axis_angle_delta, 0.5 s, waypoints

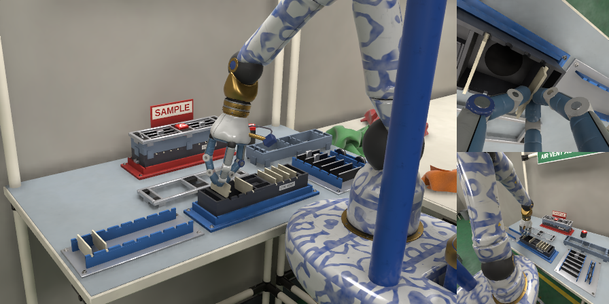R 358 184 89, 0 24 -97, 0 97 24, 2, tips 0 -12 147, 6 4 147, -8 5 147. Base. Camera -478 807 563, 74 -57 -37, -60 -80 2

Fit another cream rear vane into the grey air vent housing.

position: 0.0 0.1 -1.8; rotation: -0.56 0.72 -0.41 1.1; gripper: 0.0; thumb: 0.0 0.4 -0.2; index: -0.3 -0.3 -0.1; middle: 0.2 -0.2 -0.1
base: 0.0 0.0 0.0
